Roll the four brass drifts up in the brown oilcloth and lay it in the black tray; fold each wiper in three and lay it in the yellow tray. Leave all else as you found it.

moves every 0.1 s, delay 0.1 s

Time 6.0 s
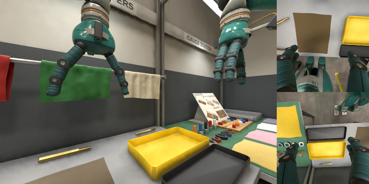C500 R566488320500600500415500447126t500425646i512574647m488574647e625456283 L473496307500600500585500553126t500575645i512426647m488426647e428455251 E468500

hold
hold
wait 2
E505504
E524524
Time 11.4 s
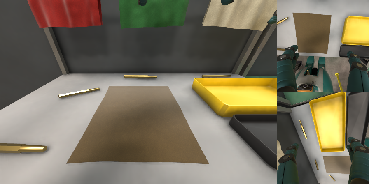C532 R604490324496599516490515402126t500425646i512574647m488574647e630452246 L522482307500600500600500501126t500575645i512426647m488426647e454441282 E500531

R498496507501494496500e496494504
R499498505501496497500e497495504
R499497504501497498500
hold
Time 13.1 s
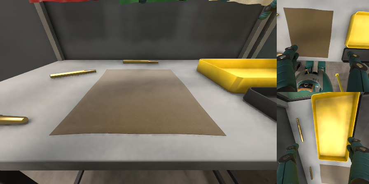C532 R603491330500599516500516401126t500425646i512574647m488574647e632456256 L522486310500600498600500501126t500575645i512426647m488426647e451446297 E500531

R500496499 L500497498501500500500
hold
hold
hold
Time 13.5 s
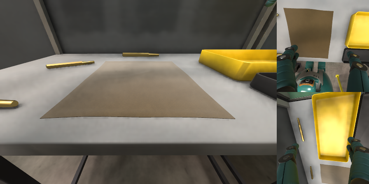C532 R603479332500598518499518402126t500425646i512574647m488574647e632449258 L521474313500600500600500499126t500575645i512426647m488426647e451437303 E500531

L500502501
E500488
E500464
E500439
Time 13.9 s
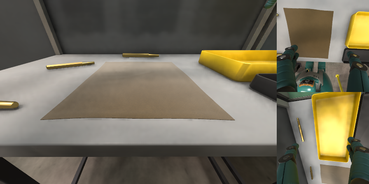C532 R603481332500598518499518402126t500425646i512574647m488574647e632450258 L521475313500600500600500500126t500575645i512426647m488426647e451438303 E500531

E500428
E500439
hold
hold
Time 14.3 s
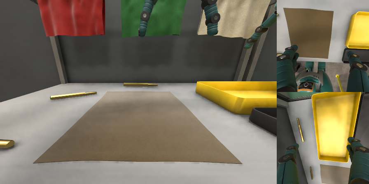C518 R601489327501598518498518402126t500425646i512574647m488574647e629458253 L519483309500600500600500499126t500575645i512426647m488426647e449446299 E500515

hold
hold
hold
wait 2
R500501504t500508500i500492500m500492500 L492500499500496500500t500492500i500509500m500509500e490494499
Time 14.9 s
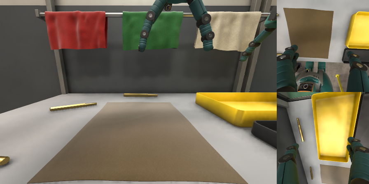C513 R602492331500598518500518402126t500425646i512574647m488574647e633460257 L521486310500600500600500501126t500575645i512426647m488426647e451449299 E500513

R500502509t500512500i500488500m500488500 L482501497500491500500t500488500i500512500m500512500e478488498
R500502514501500500500t500511500i500489500m500489500 L473501496500487500500t500489500i500511500m500511500e468483496
R500504517t500509499i500490499m500490499 L467503494500484500500t500491500i500511500m500511500e463485495
R500504519t500507500i500489500m500489500 L465501493500483500500t500493500i500511500m500511500e462492495
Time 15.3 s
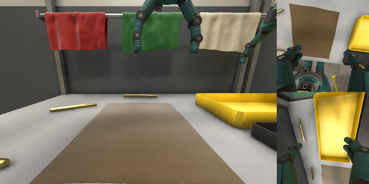C513 R602493334500598518500518402109t500436646i512563647m488563647e631462260 L515487309500600500599500513110t500564646i512437647m488437647e443445298 E500513

R500505518501500500500t500506500i500489500m500489500 L465502493500483500500t500494500i500511500m500511500
R500506518t500506500i500488500m500488500 L465504492499483500500t500494500i500511500m500511500
R500506518502500500500t500507500i500489500m500489500 L466505491499483500500t500493500i500511500m500511500
R499507518t500507500i500489500m500489500 L466505491500483500500t500493500i500511500m500511500
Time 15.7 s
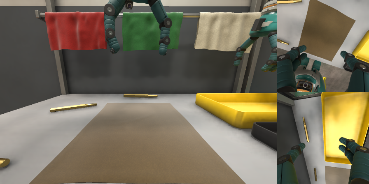C513 R602495343499598519500519402086t500445646i512548647m488548647e627465267 L498489305500600500591500541087t500555646i512452647m488452647e423443294 E500513

R500508517t500508500i500488500m500488500 L467505491500482501500t500492500i500511500m500511500
R500509517501500499500t500509500i500488500m500488500 L467506490499482501500t500491500i500512500m500512500
R500509517502500499500t500509500i500488500m500488500 L467507490499483500500t500491500i500512500m500512500
R500509516502500500500t500509500i500488500m500488500 L467508490500483500500t500491500i500511500m500511500
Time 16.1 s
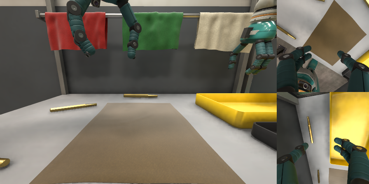C513 R602499350500598520501520402062t500455646i512534647m488534647e624467272 L483491300500600500577500563063t500545646i512465647m488465647e409444289 E500513

R500510515t500510500i500495500m500495500 L468508489500483500500t500491500i500506500m500506500
R500510515502500500500t500512500i500495500m500495500 L468509488499483500500t500489500i500504500m500504500e468499479
R500511516t500512500 L468510489499483500500t500488500
R500512515t500503499i500496499m500496499 L468510489500483500500t500494498i500506498m500506498
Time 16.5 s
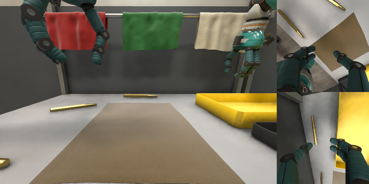C513 R602502356500597522500522403044t500465646i512526647m488526647e621469275 L471494296500600500561500579046t500536646i512473647m488473647e398444283 E500513

R500513514t500510497i500491497m500491497 L469511488500483501500t500497500i500501500m500501500
R500512514501500500500t500503499i500498499m500498499 L469511488500483500500t500498500i500499500m500499500
R500513513t500510498i500495499m500495499 L469512487499483500500
R500515512t500500501i500504501m500504501 L468515486499483500500
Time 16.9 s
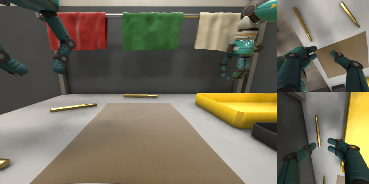C512 R597509362499597523500523403028t500475644i512520645m488520645e612473278 L452500291500600500540500592036t500529646i512475647m488475647e380447272 E500513

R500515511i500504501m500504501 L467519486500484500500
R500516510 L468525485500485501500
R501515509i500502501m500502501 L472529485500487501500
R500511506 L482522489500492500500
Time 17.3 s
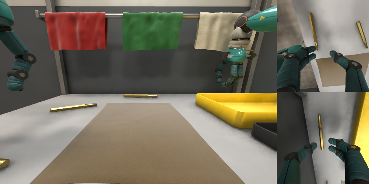C512 R597516367499597523500523403030t500476645i512523646m488523646e608475281 L438509284500600500516500599036t500527646i512474647m488474647e368449257 E500513

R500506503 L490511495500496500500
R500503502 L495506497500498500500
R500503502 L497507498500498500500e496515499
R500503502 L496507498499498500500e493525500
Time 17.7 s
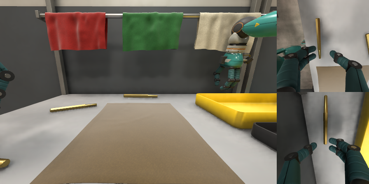C512 R597519369500597523500523403032t500475645i512524647m488524647e607477282 L432516281500600500507500600036t500527646i512474647m488474647e364453250 E500513

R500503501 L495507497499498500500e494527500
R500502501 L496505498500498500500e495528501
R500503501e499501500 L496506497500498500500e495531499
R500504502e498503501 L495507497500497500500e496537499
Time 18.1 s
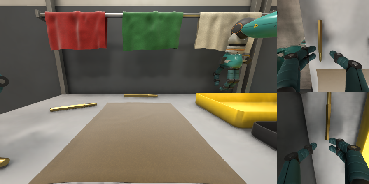C513 R602519370499597523500523403032t500475645i512524647m488524647e612476283 L436517280500600500504500600036t500527646i512474647m488474647e368463250 E500513

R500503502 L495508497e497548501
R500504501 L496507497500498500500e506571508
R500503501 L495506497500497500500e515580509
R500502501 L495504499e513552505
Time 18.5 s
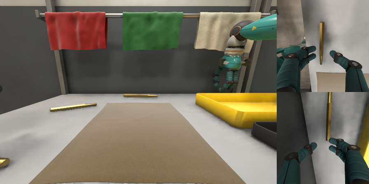C513 R602520371499597523500523403032t500475645i512524647m488524647e612476284 L435519279500600500502500600036t500527646i512474647m488474647e368481251 E500513

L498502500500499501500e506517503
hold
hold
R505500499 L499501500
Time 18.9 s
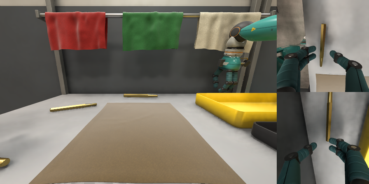C513 R602521371499597523500523403032t500475645i512524647m488524647e612477284 L433521278500600500499500600036t500527646i512474647m488474647e371495252 E500513

R509500497 L498502500
R514501496499502500500 L499502499
R516501496
R511500497 L500501500
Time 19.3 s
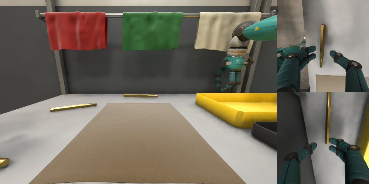C513 R606521370500597523499523403032t500475645i512524647m488524647e613476283 L433521278500600500499500600036t500527646i512474647m488474647e371495251 E500513

hold
hold
R500500500
hold
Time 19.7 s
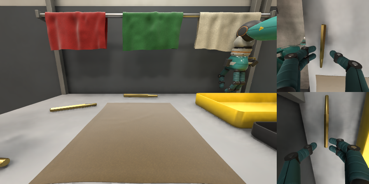C513 R608521369500597523499523403032t500475645i512524647m488524647e614476282 L433521278500600500499500600036t500527646i512474647m488474647e371495251 E500513

hold
R508501498500502500500 L499503500496500500500
R515502497499503501500 L498506500493500500500e499497500
R518505497499504501500 L499509500494500500500e497495498
R515509498499503501500 L500511500497500500500e496495496
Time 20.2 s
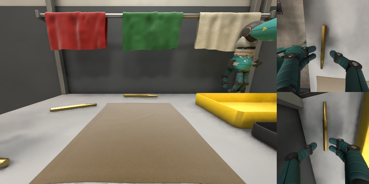C513 R613522368500598522495522402032t500475645i512524647m488524647e615476282 L432524278500600493499507600036t500527646i512474647m488474647e371494251 E500513

R510514500499502500500 L500512499e496496495
R504515502 L500511500e496496494
R501511501 L500507500
hold
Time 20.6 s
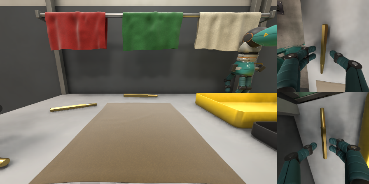C513 R616527368500598521493521402032t500475645i512524647m488524647e614478282 L432528278500600491499509600036t500527646i512474647m488474647e370493250 E500513

hold
R500500500
R500500500
hold
R500501500 L500501500
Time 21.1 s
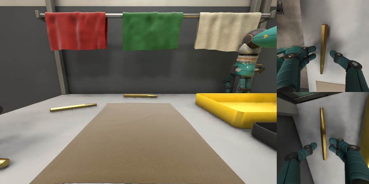C513 R616528368500598521493521402032t500475645i512524647m488524647e614478282 L432528278500600492499508600036t500527646i512474647m488474647e370493249 E500513

R500502500 L500502500e497494499
R500503500 L500503500e496490498
R500502500 L500502500e497490498
R500501500 L500501500e498493498
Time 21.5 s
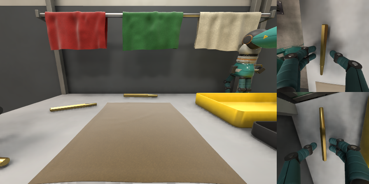C513 R616528368500598521493521402031t500475645i512524647m488524647e614479282 L432529278500600491499509600036t500527646i512474647m488474647e369490249 E500513

hold
hold
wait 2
Rt500504500i500495500m500495500 Lt500494500i500505500m500505500
L500501500e499496500
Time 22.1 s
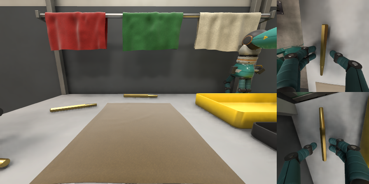C513 R616529368500598521493521402031t500475645i512523647m488524647e614479282 L432529278500600492499508600036t500527646i512474647m488474647e368489248 E500513

R500502501t500504500i500495500m500495500 Lt500494500i500505500m500505500e498493499
Rt500504500i500495500m500495500 L500501500t500495500i500505500m500505500
Rt500504500i500496500m500495500 Lt500495500i500505500m500505500
Rt500504500i500495500m500495500 Lt500495500i500505500m500505500
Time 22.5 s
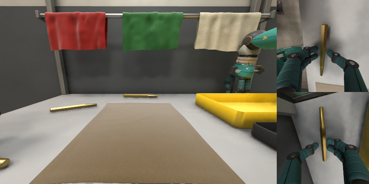C513 R616529368500598521493521402019t500481645i512517646m488517647e614479282 L432529278500600492499508600022t500520646i512480647m488480647e368487248 E500513

Rt500504500i500496500m500495500 Lt500495500i500505500m500505500
R500500500t500504500i500496500m500495500 Lt500495500i500505500m500505500
Rt500504500i500495500m500495500 Lt500495500i500505500m500505500
Rt500504500i500495500m500495500 Lt500500499i500505500m500505500
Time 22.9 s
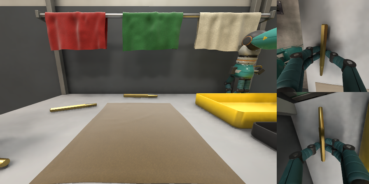C513 R616529368500598521493521402010t500485645i512513647m488512647e614479282 L432529278500600492499508600012t500515646i512486647m488486647e368487248 E500513

Rt500502499i500498499m500497499 Lt500496498i500503499m500503499
Rt500508496i500494497m500493496 Lt500493497i500504498m500504498
Rt500514493i500490495m500489494 Lm500504498
Rt500509496i500494497m500494497
Rt500503499i500499500m500499500
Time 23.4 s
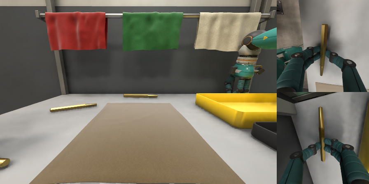C513 R616529368500598521493521402003t500488644i512509645m488508645e614479282 L432530278500600492499508600010t500514645i512487647m488487647e368487248 E500513

Rt500501500 Le499495500
R500503500 L500501500
Le499494499
hold
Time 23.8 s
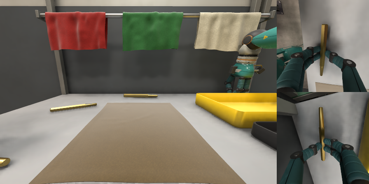C513 R616528368500598521493521402003t500489644i512509645m488509645e614479282 L432529278500600492499508600010t500514645i512487647m488487647e368485248 E500513

Ri500499500m500498500
hold
hold
R500500499t500502500 L500498501e500495501
R500496499 L500495501e499490501
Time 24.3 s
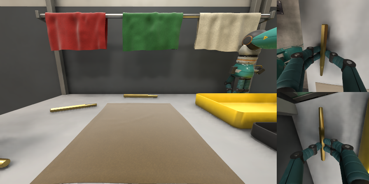C512 R611530367500598521493521403003t500489644i512509646m488508646e608480281 L426531278500600492500508600010t500514645i512487646m488487647e361487249 E500513

R500493499i500498499 L500493501e499487501
R500491498t500503499m500498499 L500492501t500497500i500504499m500504499e499488501
R500491498t500503499i500497499m500497499 L500492501t500498499e501491502
R500492499t500499502i500500502m500499501 L500493501t500498499i500503499m500502499
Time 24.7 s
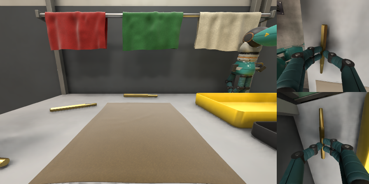C513 R616525368500598521493521402000t500491644i512507645m488506645e615477281 L432526278500600492499508600001t500508644i512491645m488491645e367479249 E500513

R500495499t500500502i500499502m500498502 L500496501t500500502i500500501m500501501
Rt500501502i500498502 Lt500500502i500502501m500502501
Rt500504500i500497500m500498500 Lt500499502
Rt500505498i500495498m500495498 Lt500497501i500503501m500504501
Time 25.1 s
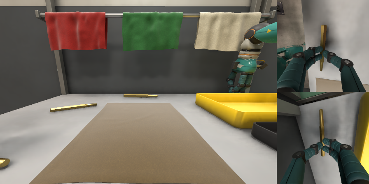C513 R616524367500598521493521402000t500492645i512507647m488505647e615477281 L432525279500600492499508600000t500508645i512492646m488492646e367479249 E500513

R500499500t500507497i500494497m500493497 Lt500506500i500495500m500495500
R500490496t500499499i500501499m500501499 L500498501t500515500i500486500m500486500
R500480492499500500500t500486501i500515501m500514501 L500497502501500500500t500522500i500480500m500480500
R500475491498500500500t500480501i500521501m500524501 L500496502i500483500m500483500
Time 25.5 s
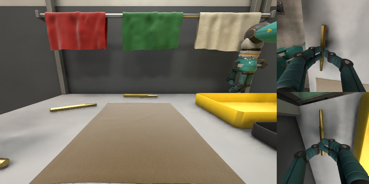C513 R616521366500598521493521402000t500493644i512505646m488504646e616475280 L432524279500600492499508600013t500516646i512486646m488486646e367479249 E500513

R500475491498500500500t500480501i500521501m500520501 L500496501502500500500
R499475491498500500500m500514500 L500496502
R500477491t500494500 L500497501501500500500
R500485494 L500498501
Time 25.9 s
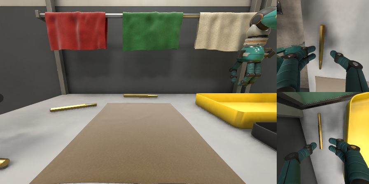C513 R616511363500598518493518402035t500473646i512525647m488525647e617471279 L432523280500600494499506600039t500529646i512472646m488473646e367478249 E500513

hold
hold
hold
Lt500502501i500498501m500497501
Lt500514503i500487503m500487503
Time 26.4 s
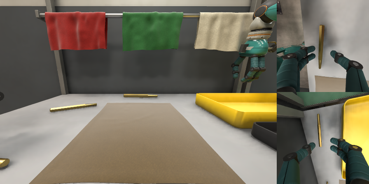C513 R616507361500598518493518402039t500471646i512528647m488528647e618469278 L432522280500600494499506600040t500529646i512472646m488472646e367478249 E500513

Lt500529504i500473504m500473504
Lt500536501i500461500m500461500
Lt500530498
Lt500518496i500479496m500479496
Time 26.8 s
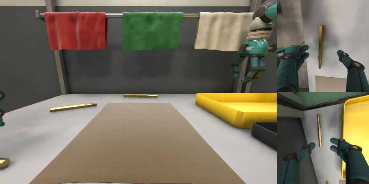C513 R616508361500598518493518402039t500471646i512528647m488528647e618470278 L432522280500600494499506600091t500555650i512447651m488447651e367478249 E500513

Lt500512496
hold
Lt500503499
Rt500497500i500503500m500503500
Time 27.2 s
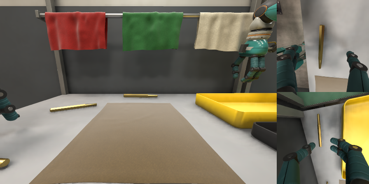C513 R616508361500598518493518402039t500471646i512528647m488528647e618470278 L432522280500600494499506600126t500575646i512426647m488427647e367478249 E500513

Rt500486504i500514503m500514503 Lt500499500
Rt500471504i500525503m500525503
Rt500465501i500538500m500538500
Rt500470497i500534497m500534497
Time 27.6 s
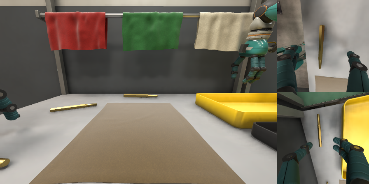C513 R616508361500598518493518402066t500458649i512540650m488540650e618470278 L432522280500600494499506600126t500575645i512426647m488426647e367478249 E500513

Ri500522496m500522496
Rt500488496
Rt500493498
Rt500496499
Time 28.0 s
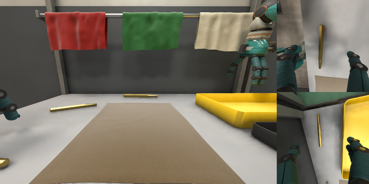C513 R616508361500598518493518402126t500428646i512573647m488573647e618470278 L432522280500600494499506600126t500575645i512426647m488426647e367478249 E500513

Rt500505500i500496500m500496500 Lt500495500i500504500m500504500
R500502502499500500500t500513500i500488500m500488500 Lt500488500i500512500m500512500
R500504503i500488500m500488500 L500501499t500488500
R500506504t500510500i500489500m500489500 L500502498t500490500i500510499m500510499
